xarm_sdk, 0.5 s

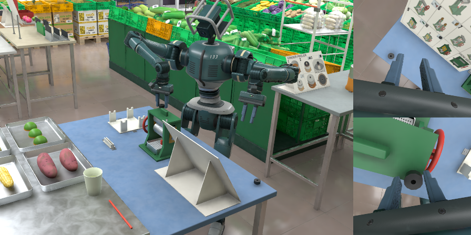R 425 -99 1080, 0 0 -100, 1 -100 0, 40. L 566 416 1165, 43 -1 -90, -4 -100 -1, 31. Base. Camera 2138 851 1861, -82 -41 -40, -46 89 3
right.set_servo_cartesian([425.2, -98.9, 1079.9, -180.0, 0.1, 0.7])
right.set_gripper_position(313)
left.set_servo_cartesian([566.0, 416.0, 1165.1, -179.5, -25.4, -2.6])
left.set_gripper_position(237)
base.move(0.0, 0.0, 0.0)

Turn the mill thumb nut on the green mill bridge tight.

right.set_servo_cartesian([424.7, -99.3, 1079.0, -180.0, 0.0, 67.6])
left.set_servo_cartesian([566.0, 415.9, 1165.1, -179.5, -25.5, -2.6])
